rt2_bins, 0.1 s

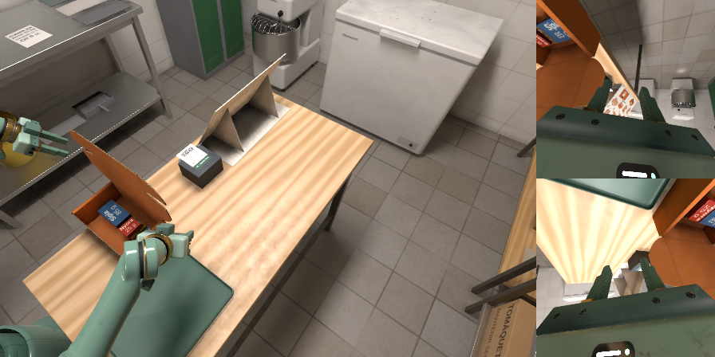R 728 -314 200, 48 40 -78, -64 77 0, 50. L 640 206 204, 59 -23 -77, 36 93 0, 50. Base. Camera 657 -716 911, 42 41 -81, 71 -71 0

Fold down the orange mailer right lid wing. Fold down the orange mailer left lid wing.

0 132 144 127 130 126 128 139 137 115 127 129 126 128 140 128 128 128
